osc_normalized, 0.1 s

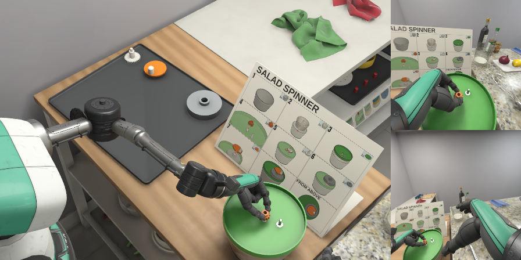R 481 -305 1242, 38 69 -62, 92 -20 34, 96, tips 15 -12 123, 21 106 124, 4 106 125, -13 107 122, -28 104 102. L 577 -80 1029, 31 -57 -76, -90 -43 -4, 4, tips 16 -32 125, 16 -58 126, 6 -43 68, -10 -42 61, -21 -40 54. Base. Camera 149 -546 2035, 30 58 -76, 90 -44 1

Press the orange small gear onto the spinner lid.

[0.000, 0.000, 0.000, 0.000, 0.000, 0.000, -1.00, 0.000, 0.000, 0.000, 0.000, 0.000, 0.000, 0.000, 0.000, 0.000, 0.000, 0.000, 0.000, 0.000, 0.000, 0.000, 0.002, 0.003, -0.012, 0.000, 0.000, 0.000, 1.00, 0.000, 0.000, 0.000, 0.000, 0.000, 0.000, 0.000, 0.000, 0.000, 0.000, 0.000, 0.000, 0.000, 0.000, 0.000, 0.000, 0.000, 0.000]
